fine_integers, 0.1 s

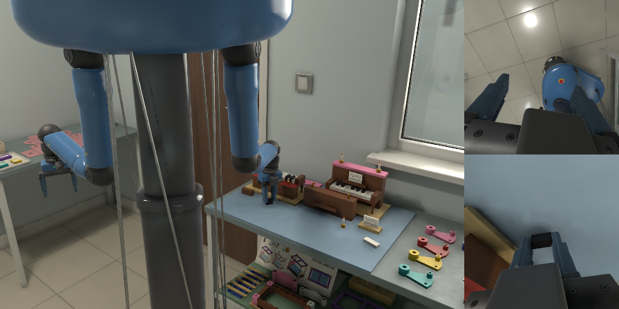R 401 -372 768, 0 0 -100, -31 95 0, 31. L 310 440 899, 0 0 -100, 30 -95 0, 94. Base. Camera -1088 -81 1563, 93 -8 -37, -9 -100 -1
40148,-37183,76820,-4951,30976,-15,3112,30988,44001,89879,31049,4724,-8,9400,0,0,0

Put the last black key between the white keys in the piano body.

40822,-37489,79477,-5301,30990,22,2435,31020,43971,89899,31049,4724,-10,9400,-5,-7,-3
